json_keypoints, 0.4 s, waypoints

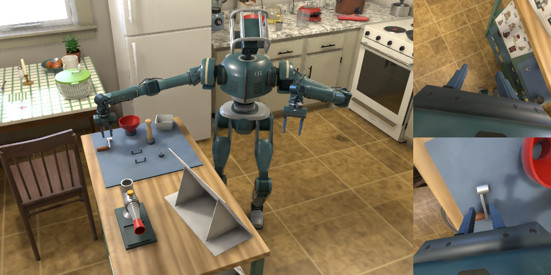R 341 -737 76, 1 0 -100, -41 91 0, 32. L 438 235 221, 42 -7 -90, -15 -99 0, 62. Base. Camera 2118 15 1248, -84 -10 -54, -11 99 0
{"right": {"points": [340.1, -737.4, 196.5, 351.9, -760.6, 76.5, 330.9, -713.3, 76.4]}, "left": {"points": [387.3, 243.2, 329.0, 432.0, 194.5, 220.7, 444.4, 276.0, 220.6]}, "base": [0.0, 0.0, 0.000]}

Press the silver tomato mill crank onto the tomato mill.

{"right": {"points": [336.8, -737.1, 139.0, 348.5, -760.3, 19.0, 327.7, -713.0, 18.9]}, "left": {"points": [387.3, 243.1, 329.0, 432.0, 194.5, 220.7, 444.5, 276.0, 220.6]}}
